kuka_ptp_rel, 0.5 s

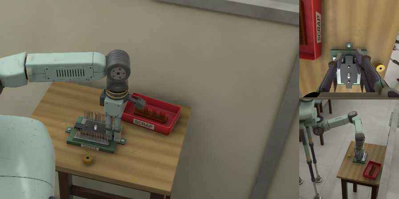R joints -8 104 84 100 75 94 16, 591 -343 46, 0 0 -100, -94 33 0, 37. Torso joints 530. Base. Camera -457 -253 1065, 75 -13 -65, -12 -99 7

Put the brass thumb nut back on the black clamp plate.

PTP_REL {A1 0.06, A2 2.69, A3 -2.95, A4 -1.89, A5 -2.89, A6 2.65, A7 0.45}
